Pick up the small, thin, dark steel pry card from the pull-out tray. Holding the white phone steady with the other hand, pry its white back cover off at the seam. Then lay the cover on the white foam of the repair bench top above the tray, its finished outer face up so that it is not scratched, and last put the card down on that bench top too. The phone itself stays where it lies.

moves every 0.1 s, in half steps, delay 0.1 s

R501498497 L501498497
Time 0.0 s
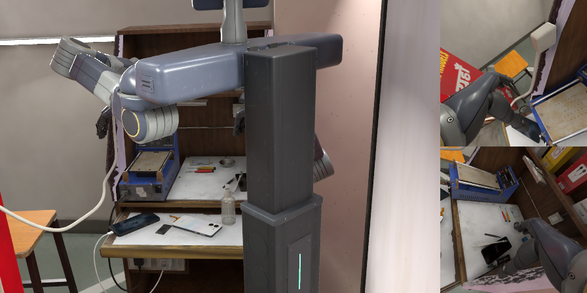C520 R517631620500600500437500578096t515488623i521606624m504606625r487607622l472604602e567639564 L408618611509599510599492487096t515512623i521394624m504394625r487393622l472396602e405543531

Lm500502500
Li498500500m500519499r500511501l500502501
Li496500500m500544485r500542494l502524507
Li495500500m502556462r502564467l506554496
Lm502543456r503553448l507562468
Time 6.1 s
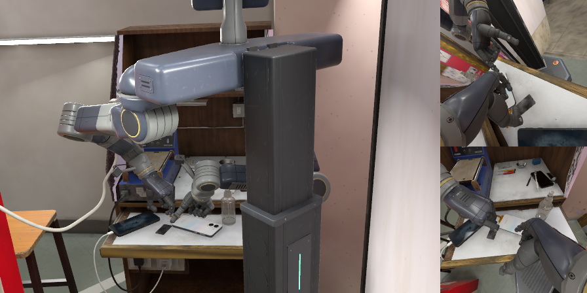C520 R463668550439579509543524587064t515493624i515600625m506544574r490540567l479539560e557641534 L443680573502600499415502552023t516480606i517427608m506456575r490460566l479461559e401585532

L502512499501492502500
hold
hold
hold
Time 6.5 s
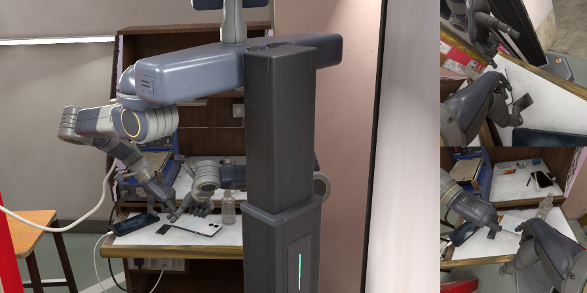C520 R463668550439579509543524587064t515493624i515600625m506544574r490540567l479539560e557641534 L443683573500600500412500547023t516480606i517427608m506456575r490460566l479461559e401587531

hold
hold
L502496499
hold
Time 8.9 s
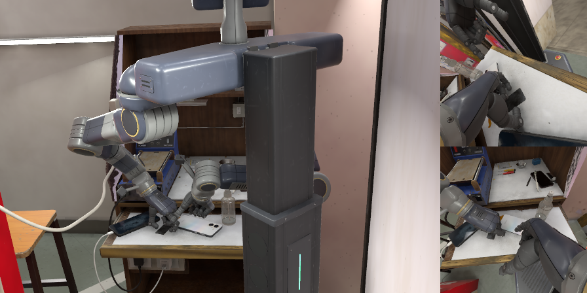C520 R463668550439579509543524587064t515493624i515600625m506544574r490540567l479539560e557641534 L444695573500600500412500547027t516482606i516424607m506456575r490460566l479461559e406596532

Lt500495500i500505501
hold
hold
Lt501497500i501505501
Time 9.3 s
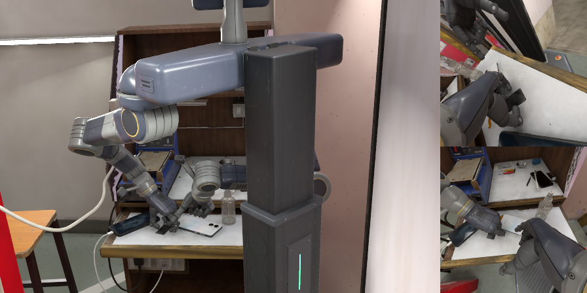C520 R464668550439579509543524587064t515493624i515600625m506544574r490540567l479539560e557641534 L444695572500600500412500547023t516479606i517427607m506456575r490460566l479461559e406596532

hold
Lt500501501i500504501
L497506499t500503501i500504501
Li500504501
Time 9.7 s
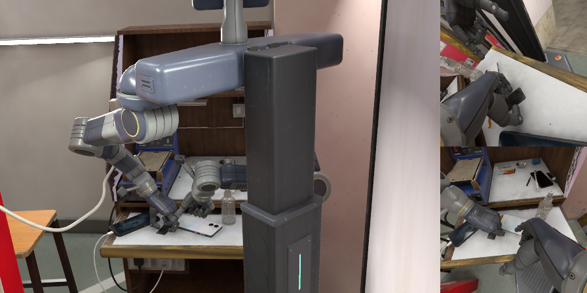C520 R463668550439579509543524587064t515493624i515600625m506544574r490540567l479539560e557641534 L444695572500600500412500547020t516479606i517430607m506456575r490460566l479461559e406596533

Lt500503500i501504500
Li501504500
Li501504501
Li500504501
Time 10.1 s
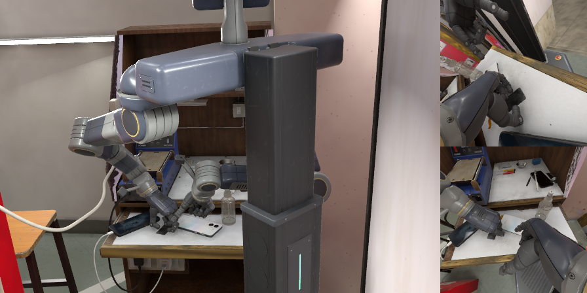C520 R463668550439579509543524587064t515493624i515600625m506544574r490540567l479539560e557641534 L444695572500600500412500547019t516479606i518434607m506456575r490460566l479461559e406596533

Li500504501
Li500504501
L496508500t500500501i499500500r500500499
Lt500498500i500501500m500500497r500499498l500500498
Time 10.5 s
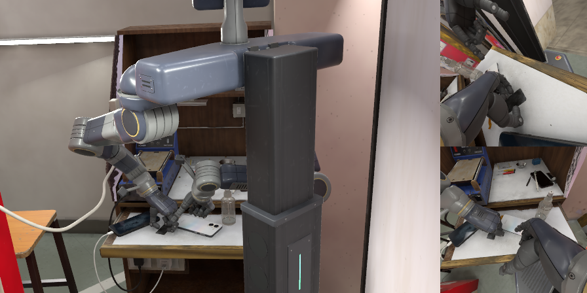C520 R464668550439579509543524587064t515493624i515600625m506544574r490540567l479539560e557641534 L445695572500600500412500547020t516481606i518436607m506456574r490460566l479461559e406596533

Lr500500497
Li500502500m500500497r500500497l500500497
L497508499i500503500m500500497r500500497
hold
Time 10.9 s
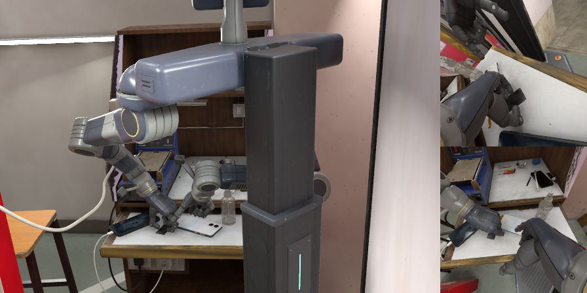C520 R463668550439579509543524587064t515493624i515600625m506544574r490540567l479539560e557641534 L444695572500600500412500547019t516479606i518434607m506456571r490460563l479461557e406596533

Lm500500497r500499498l500499498
R501500502 L497508495500498500500l500499499
R503504505503502501500 L491506486500494500500m500500499
R505506508504504500500 L489506479500486500500i500502500
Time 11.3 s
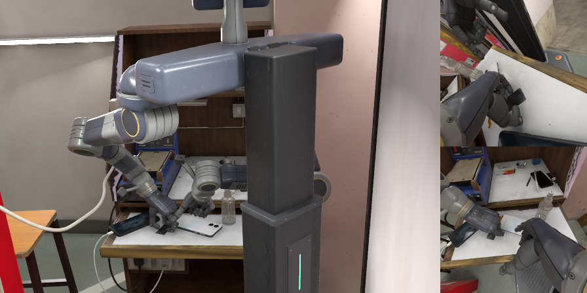C520 R464669551439579510544524587064t515493624i515600625m506544574r490540567l479539560e557641533 L444695572500600500411500545019t515479606i517434607m506456568r490459561l479460555e405596531

R508508509506504498500 L490504476500478500500t501500500m500500501r500500501l500500501
R509508511507506500500 L493504478500472500500
R510510512507506500500 L496504486500468500500m500500502
R510510515509506499500 L498504489498464501500
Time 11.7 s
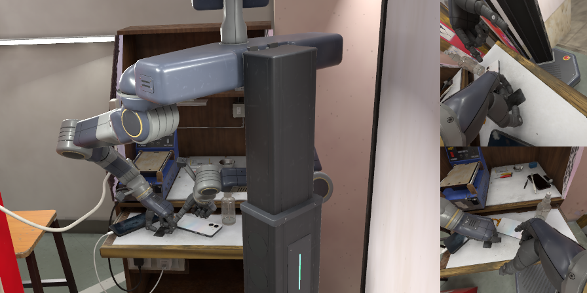C520 R466671554440578516547519586064t515493624i515600625m506544574r490540567l479539560e559640532 L442695569500600500404500526019t515479606i518435607m506456569r490459562l478460556e399595524

R510510515509504499500 L498504489498462501500r500500501l501500501
R511510517507504500500 L498504489500462500500
R510510515506504498500 L498504489500462500500
R511508517508506497500 L498504489500462500500
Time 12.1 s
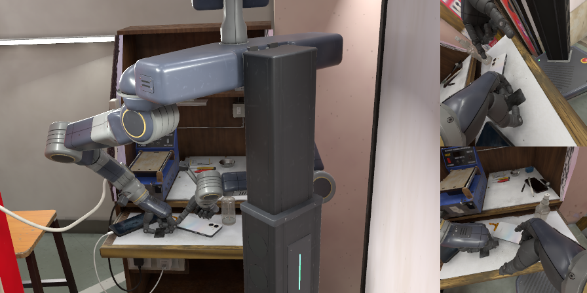C520 R467673558441578522550514585064t515493624i515600625m506544574r490540567l479539560e560640532 L442695567500600499400500498019t515480606i518435607m506456570r490459563l479460557e394594517

R510508520509504499500 L498504489500462500500t502500500i500501501m500500501
R508510521509502499500 L499504491500462500500
R508510521508502497500 L499504491501462502500
R509510522508504497500 L498504489501462502500
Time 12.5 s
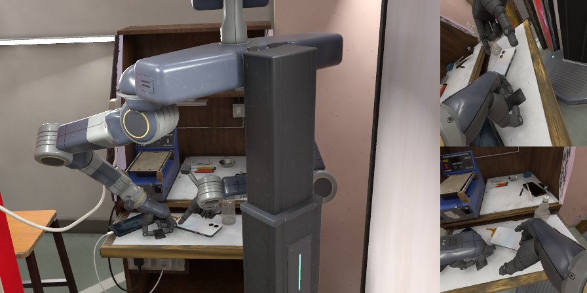C520 R469675562442577528552509585064t515493624i515600625m506544574r490540567l479539560e561639532 L441695566500600499404500474019t516480606i518435607m506456571r490459563l479460557e391593512

R509510522509504499500 L498504489500462500500
R508510521509502499500 L498504489500462500500
R508510521509502499500 L496504490500464500500
R509508518508502497500 L496504490500464500500
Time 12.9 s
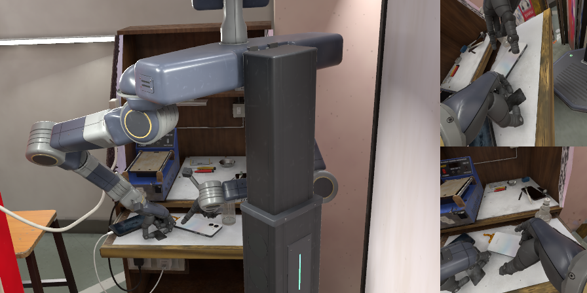C520 R471677568444575535554502584064t515493624i515600625m506544574r490540567l479539560e562639531 L441695564501600500416500445019t517480606i518434607m506456571r490459563l479460557e388590506

R507506515506502498500 L496504490498462501500
R505504511504502500500 L496504490498462501500
L496504490501462502500
L497504492501464502500t499500500
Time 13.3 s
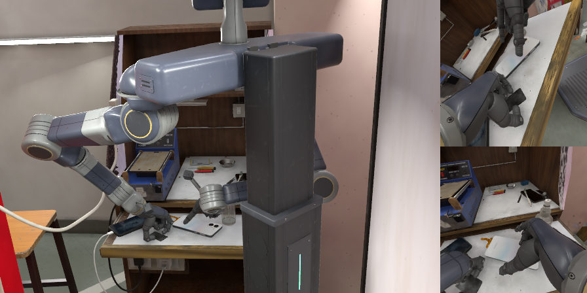C520 R472678571445575538555499583064t515493624i515600625m506544574r490540567l479539560e562639531 L441695563501600500435500424019t517480606i518434607m506456571r490459563l479460557e388585508

L497504492500468500500e502492511
L497504492498472501500e500506496
L497504492498470501500
L496504490499466503500
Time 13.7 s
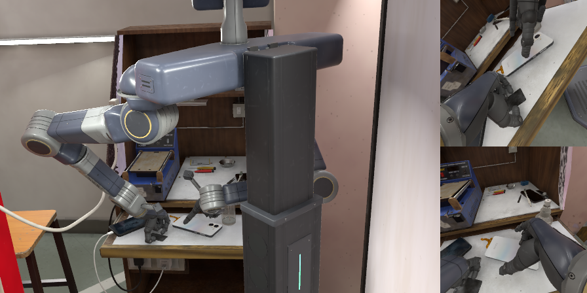C520 R472678571445575538555499583064t515493624i515600625m506544574r490540567l479539560e562639531 L441695562501600500454500411019t516480606i518435607m506456571r490459563l479460557e387585508

L495504489499462503500
R502500499 L496504490500462500500
L496504490500462500500t501500500e500530474
L495504489498462501500e502540461
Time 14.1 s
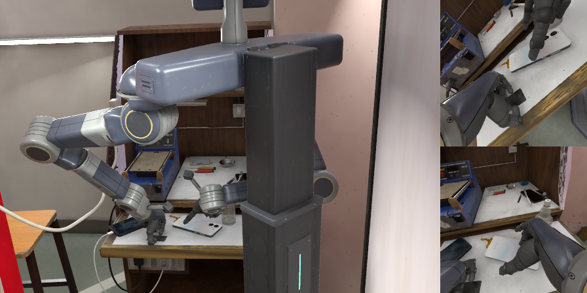C520 R472678571445575538555499583064t515493624i515600625m506544574r490540567l479539560e562639531 L440695561501600500477500403019t516480606i518435607m506456571r490459563l479460557e387588506

L497504488498464501500
L499504487498468501500
L498504489499480503500
hold
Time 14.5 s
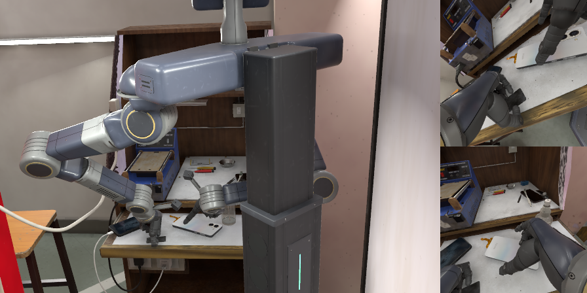C520 R472678571445575538555499583064t515493624i515600625m506544574r490540567l479539560e562639531 L439695559500600500502500400019t517480606i518435607m506456571r490459563l479460557e388596498

L500504496500498500500
hold
hold
L501500497
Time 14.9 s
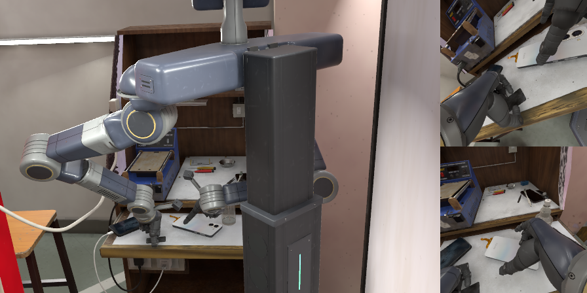C520 R472678571445575538555499583064t515493624i515600625m506544574r490540567l479539560e562639531 L439695559500600500503500400019t517480606i518435607m506456571r490459563l479460557e388596497

L501496497
L501490497r500500501
L500486493i500502499m500500501l500500501
L500488481
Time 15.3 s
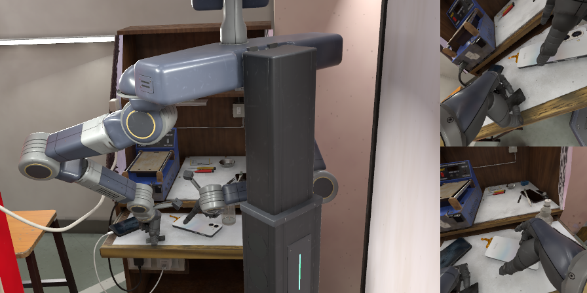C520 R472678571445575538555499583064t515493624i515600625m506544574r490540567l479539560e562639531 L439693558500600500503500400019t517480606i518435608m506456571r490459564l479460557e387595497

L498494466503500501500i500501500
L497500462e501518433
L498504466t500495500i500504500m500500503r500501502l500501502e509530424
L501502483e508520452
